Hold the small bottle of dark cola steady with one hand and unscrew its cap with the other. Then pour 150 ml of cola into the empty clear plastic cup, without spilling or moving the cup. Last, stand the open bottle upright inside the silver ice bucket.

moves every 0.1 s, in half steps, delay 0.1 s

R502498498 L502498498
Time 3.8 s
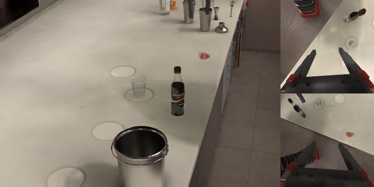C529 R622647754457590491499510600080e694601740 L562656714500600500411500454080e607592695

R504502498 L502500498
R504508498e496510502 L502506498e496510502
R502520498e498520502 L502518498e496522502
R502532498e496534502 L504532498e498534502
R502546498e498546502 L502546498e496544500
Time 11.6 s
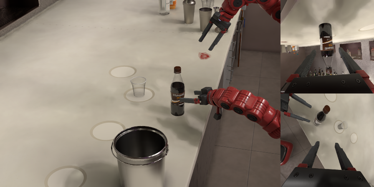C529 R565681683451587506440461570054e644642682 L542724645441534573422500437080e623722576

hold
R504496500 L504496500
R506496499 L504494500
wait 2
L504496500
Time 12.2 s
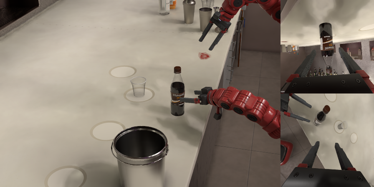C529 R565681683451587506441461570054e644642682 L542724645441534573422500437080e623722576

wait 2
R504496498 L495502509
L486506520
L470516540
L458524557
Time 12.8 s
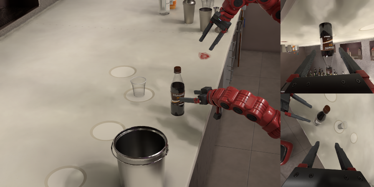C529 R566680682451587506441461570054e644642682 L541724647441534573422500437080e621723578

L450528568
L448530573
L453526564
L460522555e461502543
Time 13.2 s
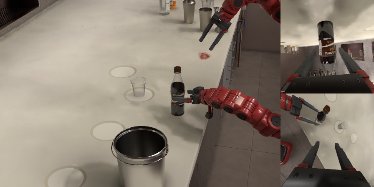C529 R565681682451587506441461570054e644642682 L534728655442534574422501438080e615725584

L472516539e471498532
L481510526e480498522
L489502513
hold
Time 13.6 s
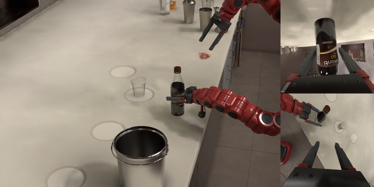C529 R565680682451587506441461570054e644642682 L528732663442534574422500438080e610725590

hold
L502496500500498500495
hold
hold
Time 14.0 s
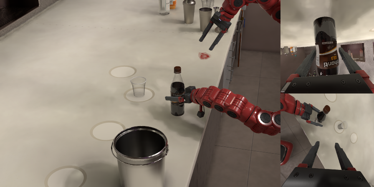C529 R565680682451587506441461570054e644642682 L528732664441534573422500437080e609725591

L504498500500500500495
hold
L502498500500500500495
hold
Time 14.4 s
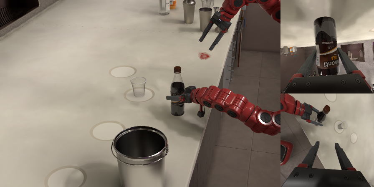C529 R565680682451587506441461570054e644642682 L528732664441534573422500437070e609725591

L502496500500500500495
hold
L504496498500500500495
hold
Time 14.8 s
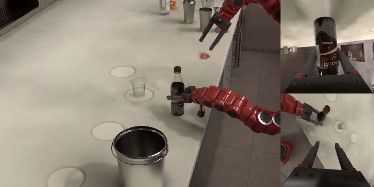C529 R565680682451587506441461570054e644642682 L528732664441534573422500437061e609725591

L504496498500500500495
L502494498
L502486498500500500505
L502472498
L504456500
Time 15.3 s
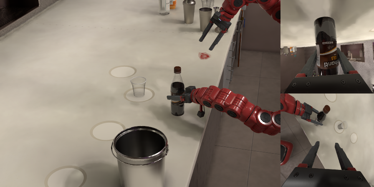C529 R565681682451587506441461570054e644642682 L527732664441535573422500437059e609725591

L504446500
L504454500
L502468498500500502505
hold
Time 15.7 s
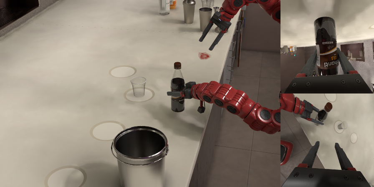C529 R565680682451587506441461570054e644642682 L528726664441535573422500437059e608721589

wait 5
L504494498
hold
hold
R504496500486526504500e486520487 L502492504502498504500
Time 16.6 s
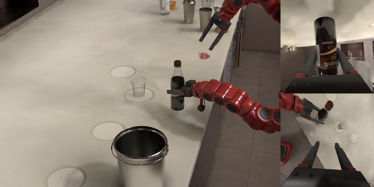C529 R565681682451587506441461570054e644642682 L528725664441534573422500437059e608720589

R504496500472548505500 L503490512505494505500e507510509
R504498498472550503500 L507486525507488511500e516518518
L510482535510482517500e525524525
R504498498492514501500 L516480550511476525500e535532538
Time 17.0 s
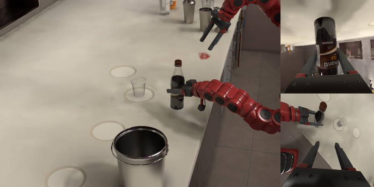C529 R565681682450587506457469585054e642646681 L527724665437531571425499434059e609721590

L521476562514474531500e541548554
R504496500 L528474569516474536500e546578579
L532470571517474538500e553604611
L532468563517470540500e566618637
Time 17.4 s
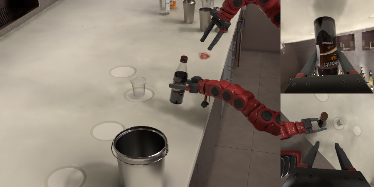C529 R565681682451587506460471587054e642646681 L530722675424515563436492424059e614728598

Re495504495 L533468555513468539500e577612656
L532472547510470535500e583594657
L531478541507472529500e582570648
L526486533505478524500e570546619
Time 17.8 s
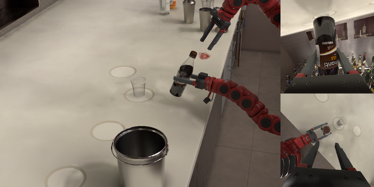C529 R565680683450587506460471587054e642646680 L534717684414494551450487414059e625745619

L521488526502484518500e553526588
L514490516e533512555
Le515506526
hold
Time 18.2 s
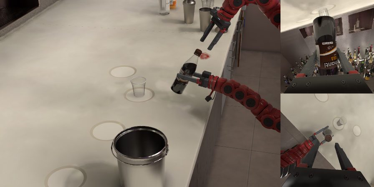C529 R565680683450587506460471587054e642646680 L537716688411486543459484410059e634751635

hold
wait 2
R500502500 L504494500500500504500
R496510500500502500500 L506492499501500506500
R490522501498504500500 L506492497501500508500
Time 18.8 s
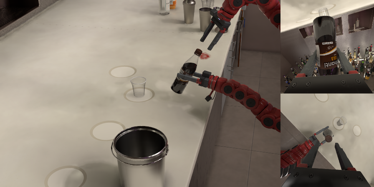C529 R565681683450587506460471587054e642646680 L537716688411485543460484410059e635751636

R484530502498506500497 L508492497503500508500
R480536502496506502500
R480538502496506502500
R484534502496506502500
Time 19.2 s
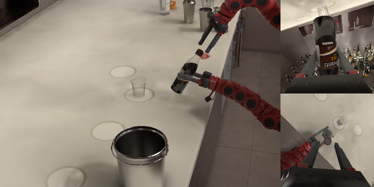C529 R563685683451587506462472588051e640647679 L538716688411482543460483410059e636752637

R488526499
hold
hold
hold
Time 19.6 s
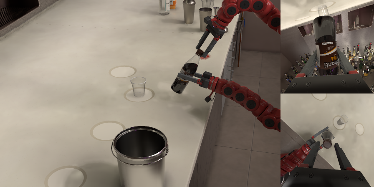C529 R560690683451587506464474590051e639650679 L538716688411481542460483410059e636752637

R504498500
hold
hold
R504496500500500500460
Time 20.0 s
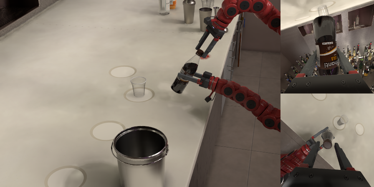C529 R560690683450587506464473590051e639651679 L538716688411481543460483410059e636752637

R504496500500500500460
R504496500500500500460
R504496498500500500466
hold
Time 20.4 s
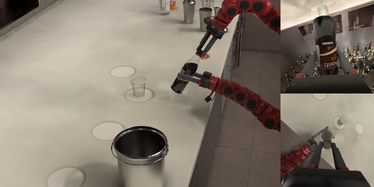C529 R560690683450587506464473590031e639651679 L538716688411481543460483410059e636752637

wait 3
L502494500
hold
R504496498
hold
hold
R506496497506488499500
R506494497516474498500e500496500
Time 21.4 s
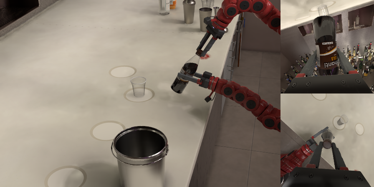C529 R560690683450587506464473590031e639651679 L538716688412481543460484410059e636752637

R506494497534442496500e502494504
R506494497550414494500e503486506
R504494498561392491500e500492502
R504494498567382490500e500492502
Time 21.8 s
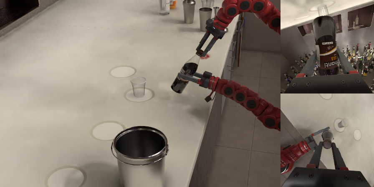C529 R560690683450586507446463575031e640651679 L538715688411481542461484409059e637752638

R504496498569380490500e500496500
R506496497569378490500e500494502
R506496497569378490500e500494502
R506496499569378490500e498498500
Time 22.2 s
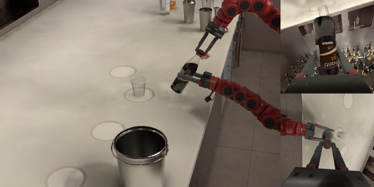C529 R560690683450587507414450513031e640650679 L538716688412481543460484410059e636752637

R504496498569380490500
R504496498569380490500e500496500
R506496497569380490500e500494502
R506496499569378490500e498500500
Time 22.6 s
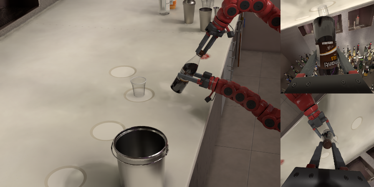C529 R560690683450587507427463443031e640649680 L538716688411481542460483410059e636752637

R506496499569378490500e498500500
R504498500569380490500
R504496500569380490500e500494502 L502494500500502500500
R504496500569380490500e502494504 L502494500
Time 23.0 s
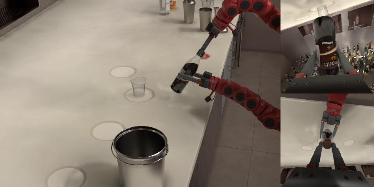C529 R560690683450587506479495402031e640650679 L538716688411481542461483410059e636752637

R506496499569378490500e498502500
R506498499569378490500e498504500
R504498500569378490500e498500500
R504498500568380492500e498500504
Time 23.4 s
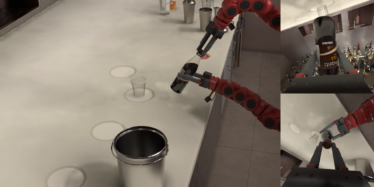C529 R560690683450587506541530414031e640650679 L538716688412481543461482410059e636752636

R504496500568380492500e501494506
R504496500568380492500e500502504
R504498500570378492500e500498504
R504496500570378492500e498502500
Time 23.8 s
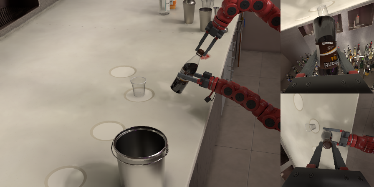C529 R560690683451587506582549470031e640649680 L538716688412481543461482410059e636752637

R504496500570378492500e496502498
R504498500570380492500
R504498500570380492500e500500502
R504496500566384492500e500498504
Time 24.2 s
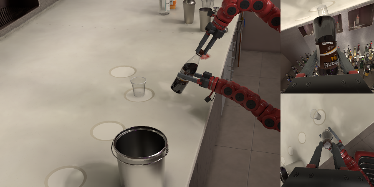C529 R560690683451587506580542543031e640649679 L538716688412481543460482410059e636752636

R508490497548414494500
R510484497528450497500
R512484497
R510488497504494500500
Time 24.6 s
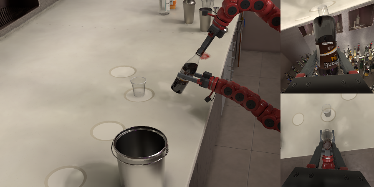C529 R560689683450587506547521586031e640649680 L538716688412481543460483410059e636752636

R506494499
hold
hold
hold
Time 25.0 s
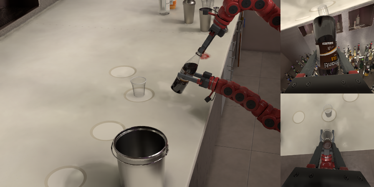C529 R561688683451587506545519587031e640649680 L538716688412481543460483410059e636752636

R514478498
R524462497
R530450495 L498496504504500498500
R528454495496506500500 L493498511505502495500
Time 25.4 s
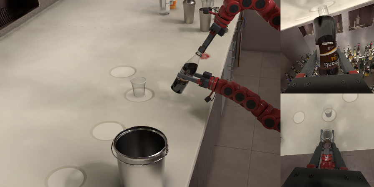C529 R562686683450586506545519587031e641648680 L538716688412481543460483410059e636752636

R522468495482532500500 L484500522511506491500
R512480499464562504500 L476504533515508488500
R506490499448590506500 L469506544520512482500
R504496498442602507500 L464508551524514477500
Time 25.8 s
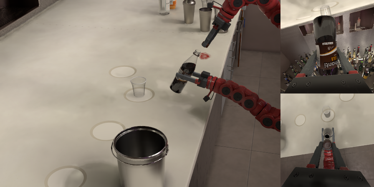C529 R565680682450587506555526580031e642646680 L535716691412483544457488410059e634752638

R506500499438608507500 L462512555525516475500
R504498498438608507500 L462510555525514473500
R504496498439608509500 L464510553525514473500
R502494500441608509500 L466512550525514471500
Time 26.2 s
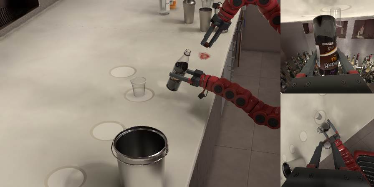C529 R566681682451587506584546528031e640648677 L529718699414487548451506413059e626750643

R504496500441608509500e491502475 L466512550525514471500
R504500500442604507500 L465510548525514469500
R504506502454580505500 L467510548523514469500
R503514508472554501500 L467512548522514467500
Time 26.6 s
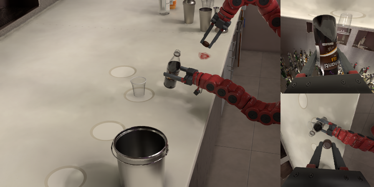C529 R565680682450586506580548463031e639649674 L523720707416492553447525419059e619747647

R502526518482534498500 L469508548523514469500
R499540528487530495500 L469508546522514467500
R498554536485534496500 L469508546522514467500
R497564541483538496500 L469510548520514467500
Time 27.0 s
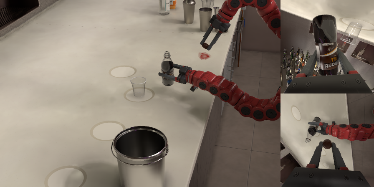C529 R565684685452588506566541437031e639651674 L517723715419499559447543427059e612743651

R499572546482542498500 L469510548520512467500
R504576548482544498500 L470510550518512468500
R510580547482546498500 L470510552518514466500
R514578547482546498500 L470510552518514466500
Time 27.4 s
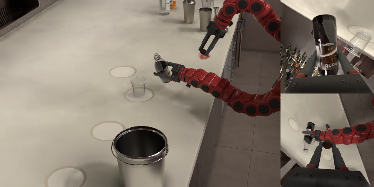C529 R564695691456589508552533421031e637656677 L511725722424505564451559436059e604739655

R515576543482546498500 L468508554518514466500
R517580540482546498500 L468506554518514466500
R517582540482546500500 L470506552516514468500
R519584538482546500500e505552511 L475504547513512470500
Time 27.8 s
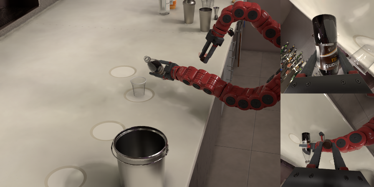C529 R566708699459591509531524408031e638665680 L505727731430511571458573447059e595733659

R518584534482546502500 L482500536509510477500
R520584534482548500500 L491500525506506481500
R520586532482548502500 L495494513
R518584532484546502500
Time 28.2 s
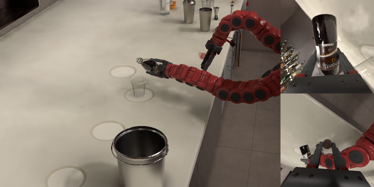C529 R568721704462592510508514401031e639674682 L501729738436516575465582454059e588726661

R520584530484544504500
R518582530486542504500
R517576524488536503500 L504494500
R514568518490528503500
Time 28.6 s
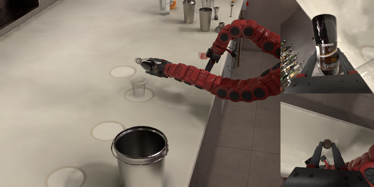C529 R570736710464593511481504402031e641684685 L501729739437517576467583454059e587725662

R511558511
R507550505496510502500
R504544502
R504536500e498512496
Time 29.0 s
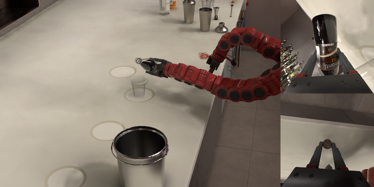C529 R571745712464593511471500404031e642689686 L501729739437517576467583454059e587725662

R504528500500500500500e498506498
R504518498500500500522
R504510498
hold
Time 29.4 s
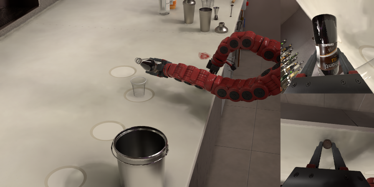C529 R571751712464593511470500404031e642691686 L501729739437517576468583454059e587725662

hold
hold
hold
R504492500 L504496500508494501500
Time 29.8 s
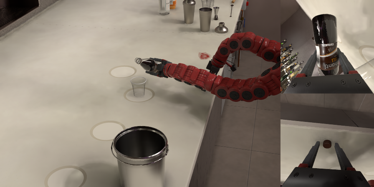C529 R571752712464593511470500405053e642692685 L501729739437517576468583454059e587725662

R504488500 L504498502514488500500
R504484500 L504500504520482500500
R504480500 L507502505522482499500
R506464499 L507502507524486495500
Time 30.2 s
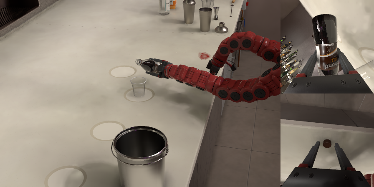C529 R571751712464593511470500405053e643691686 L501730739434513574470585457059e589727663

R506444501 L509508507527492489500
R507418507500500502500 L511510507528496483500
R506398517 L513512509528500479500
R506382532500502504500 L511506507528500479500
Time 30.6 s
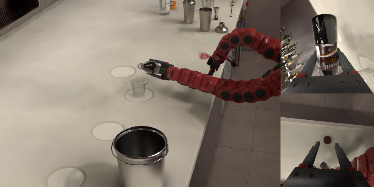C529 R572744712464593511470500405053e643688686 L501731741429506571475591468059e592730665

R507374539501504506500 L509494505526500481500
R505364546501506508500e494400519 L508486503522500483500
R506360550501508510500e496398519 L508480503518500486500
R510358549503508512500e502402518 L506480501513500490500
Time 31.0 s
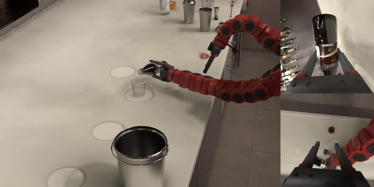C529 R572726718461591512469500405053e642677689 L502733742430504571486597481059e593730665

R512356549506508513500e508404515 L504480498511500493500
R516356547508508515500
R517358542508508517500 L506488499
R519366538508508517500
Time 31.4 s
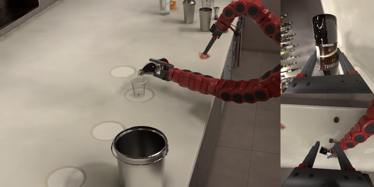C529 R573704725456588516465499406053e643663691 L502731742430503571491599487059e593731666

R518380534506508515500 L506490499502500500500
R517408526505506511500
R514434516503504510500
R511460509 L504492498
